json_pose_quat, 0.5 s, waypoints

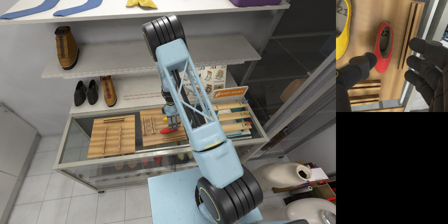R 601 35 1016, -23 -1 -97, -97 -7 24, 48, tips 0 -37 176, 30 34 178, 0 34 178, -30 34 178. Base. Head -12 53. Camera 12 188 1961, 59 -12 -80, -20 -98 0
{"arm": {"position": [0.601, 0.035, 1.016], "rotation": [0.086, 0.728, -0.675, -0.082], "gripper": 0.048, "thumb": [0.000, -0.037, 0.176], "index": [0.030, 0.034, 0.178], "middle": [0.000, 0.034, 0.178], "ring": [-0.030, 0.034, 0.178]}, "base": [0.000, 0.000, 0.000], "head": [-0.205, 0.930]}

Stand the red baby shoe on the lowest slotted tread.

{"arm": {"position": [0.601, 0.034, 0.944], "rotation": [0.088, 0.736, -0.667, -0.082], "index": [0.030, 0.035, 0.178], "ring": [-0.030, 0.035, 0.178]}}
